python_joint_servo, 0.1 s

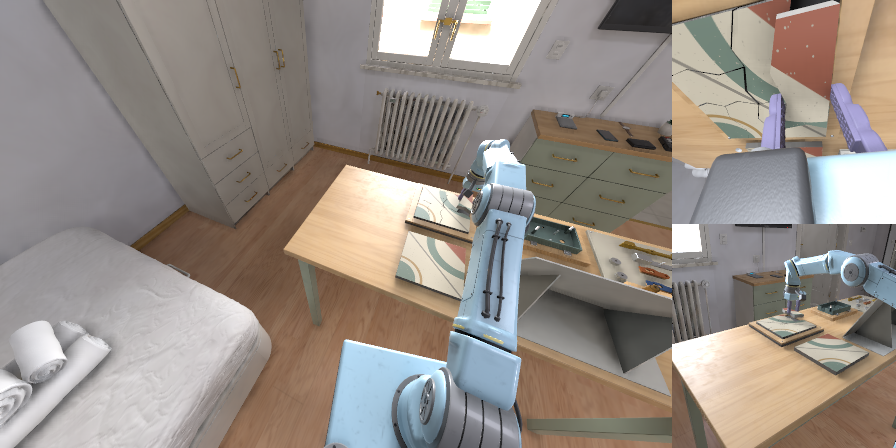R joints 13 68 -2 36 -20 91 -31, 758 -147 73, 2 8 -100, -19 -98 -9, 42. Torso joints 534. Base. Camera 17 200 659, 65 14 -75, 21 -98 0
arm.servo_j([0.219, 1.179, -0.038, 0.636, -0.346, 1.588, -0.543])
arm.gripper.move(0.042)
torso.move(0.534)
base.move(0.000, 0.000, 0.000)

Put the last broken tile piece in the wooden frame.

arm.servo_j([0.237, 1.212, -0.043, 0.576, -0.354, 1.622, -0.562])
arm.gripper.move(0.033)
